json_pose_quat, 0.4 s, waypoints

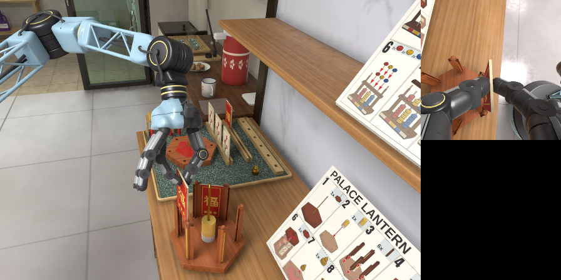R 512 -392 1066, -33 -51 -79, -90 42 10, 0, tips 0 -11 174, 30 95 176, 0 9 177, -30 95 176. Base. Camera 174 -806 1533, 59 57 -57, 71 -70 3
{"arm": {"position": [0.512, -0.392, 1.066], "rotation": [0.294, 0.524, -0.789, 0.129], "gripper": 0.000, "thumb": [0.000, -0.011, 0.174], "index": [0.030, 0.095, 0.176], "middle": [0.000, 0.009, 0.177], "ring": [-0.030, 0.095, 0.176]}, "base": [0.000, 0.000, 0.000]}

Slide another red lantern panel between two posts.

{"arm": {"position": [0.515, -0.385, 0.997], "rotation": [0.319, 0.517, -0.781, 0.145], "thumb": [0.000, 0.012, 0.161], "middle": [0.000, -0.029, 0.153]}}
